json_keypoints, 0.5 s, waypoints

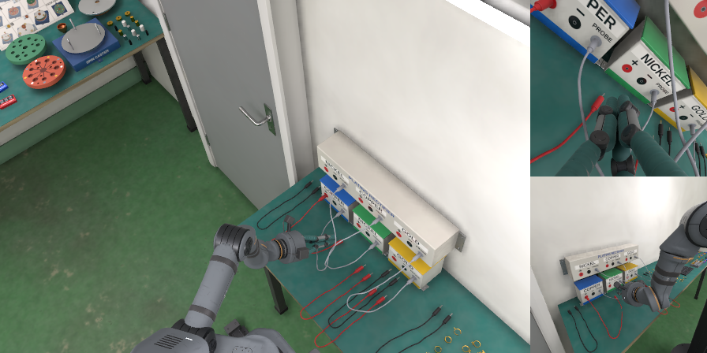R 335 -470 876, -16 -86 -48, -9 -47 88, 2. Base. Camera -430 100 2564, 53 -27 -80, -60 -79 -14
{"arm": {"points": [354.0, -366.3, 933.4, 336.0, -464.8, 866.4, 334.0, -475.1, 885.6]}, "base": [0.0, 0.0, 0.000]}

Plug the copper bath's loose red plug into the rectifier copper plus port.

{"arm": {"points": [342.3, -359.3, 892.3, 321.3, -458.2, 826.9, 319.3, -467.4, 844.5]}, "base": [0.1, 0.0, -0.001]}
